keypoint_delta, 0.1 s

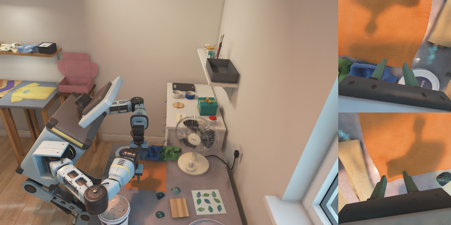R -142 1082 1001, 4 99 10, 100 -4 -3, 44. L -130 1082 1195, 4 99 -10, -100 4 4, 44. Base. Camera 1129, 3 52 86, 100 -6 0

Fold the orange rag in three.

R532493499502501500502499500 L531494500502499500502498500 B500500500
